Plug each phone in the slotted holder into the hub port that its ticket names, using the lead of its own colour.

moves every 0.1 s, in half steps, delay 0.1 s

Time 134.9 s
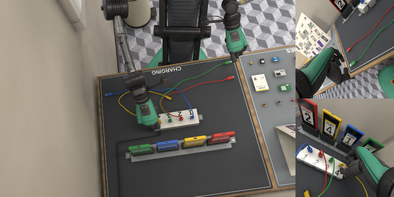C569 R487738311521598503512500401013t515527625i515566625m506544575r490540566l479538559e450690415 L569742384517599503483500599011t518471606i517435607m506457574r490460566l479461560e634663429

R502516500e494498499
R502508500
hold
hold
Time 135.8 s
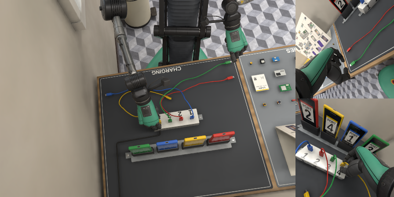C569 R487741311521598503512500401006t515532625i515562625m506544575r490540566l479538559e448689414 L569742384517599503483500599011t518471606i517435607m506457574r490460566l479461560e634663429

Rt500505500i500495500
Rt500505500i501495500
Rt500501500
Rt501506498i501494498m500500499r500500499l500501500
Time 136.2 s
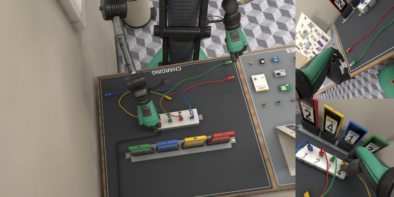C569 R487741311521598503512500401000t515537625i516558626m506544575r490540566l479538559e448689414 L569742384517599503483500599011t518471606i517435607m506457574r490460566l479461560e634663429

Rt502511496i502489496m500500497r500500497l501501498
Rt502515494i503486494
Ri502486494m500500497r500500497l501501497
Rt501515495i502485495m500500497r500500497
Rm500500497l500500498
Ri502485495m500500497r500500497l500500498
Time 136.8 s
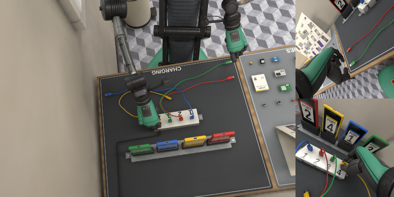C569 R487741311521598503512500401000t515538624i516556625m506544571r490540562l479540556e448689414 L569742384517599503483500599011t518471606i517435607m506457574r490460566l479461560e634663429

Rt502518493i503482492m500500497l500500498
R500504500500498500500t503526488i505474487m500500497r500501497l500501498
R498508502502496500500t504528487i505473486m500500497r500501497l500501498
R498512504504500500500i504473486m500500497l500501498
